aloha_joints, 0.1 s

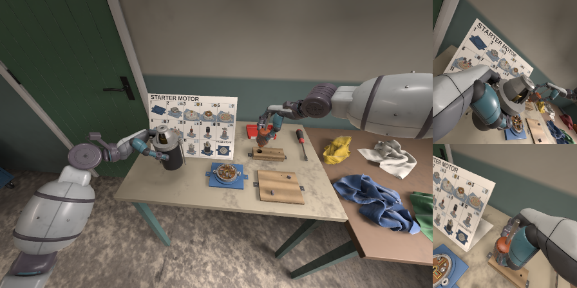R joints 125 52 -114 103 77 -35 51, 778 -155 162, -8 29 -95, 97 25 0, 46, tips 20 24 153, 34 90 155, 8 91 154. L joints 25 34 10 117 85 -60 41, 629 233 180, 3 -95 -30, -100 -5 8, 77, tips 13 -11 153, 32 -106 155, 8 -110 155. Torso joints 465. Base. Camera 210 7 609, 72 7 -69, 9 -100 0
[0.434, 0.590, 0.170, 2.048, 1.489, -1.042, 0.709, 0.64, 0.013, -0.011, 0.153, 0.032, -0.106, 0.155, 0.008, -0.110, 0.155, 2.183, 0.908, -1.982, 1.805, 1.349, -0.611, 0.891, 0.39, 0.020, 0.024, 0.153, 0.034, 0.090, 0.155, 0.008, 0.091, 0.154, 0.465, 0.000, 0.000, 0.000]

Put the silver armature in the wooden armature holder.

[0.427, 0.594, 0.174, 2.056, 1.490, -1.043, 0.712, 0.52, 0.025, -0.057, 0.144, 0.031, -0.082, 0.153, 0.008, -0.084, 0.150, 2.166, 0.915, -1.983, 1.802, 1.333, -0.600, 0.891, 0.26, 0.026, 0.068, 0.138, 0.031, 0.067, 0.148, 0.008, 0.070, 0.147, 0.467, 0.000, 0.000, 0.000]
